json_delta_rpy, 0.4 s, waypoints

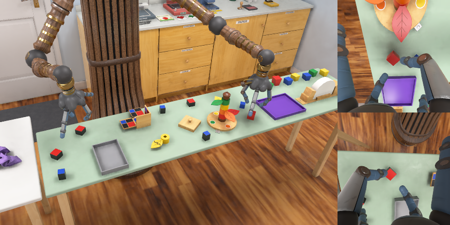R 535 -376 109, -15 14 -98, 68 73 0, 56, tips 0 -38 179, 146 0 158, 0 38 179, -146 0 157. L 769 558 109, 0 0 -100, -73 -68 0, 56, tips 0 38 179, 146 0 157, 0 -38 179, -142 0 161. Base. Camera 1811 -499 1080, -71 35 -61, 42 91 4

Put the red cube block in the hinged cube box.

{"right": {"position": {"x": 0.0, "y": -0.4, "z": -26.1}, "grip": 0.29, "index": {"index_x": 0.5, "index_y": 0.0, "index_z": -0.4}, "middle": {"middle_x": 0.0, "middle_y": 0.1, "middle_z": 0.5}, "ring": {"ring_x": 0.4, "ring_y": 0.0, "ring_z": 0.3}}, "left": {"position": {"x": 0.0, "y": 0.3, "z": -25.4}, "thumb": {"thumb_x": 0.0, "thumb_y": 0.5, "thumb_z": 0.1}, "index": {"index_x": 0.5, "index_y": 0.0, "index_z": 0.7}, "middle": {"middle_x": 0.0, "middle_y": 0.1, "middle_z": 0.6}, "ring": {"ring_x": -3.6, "ring_y": 0.0, "ring_z": -3.4}}, "base": {"forward": 0.1, "left": 0.0, "turn_left": 0.0}}
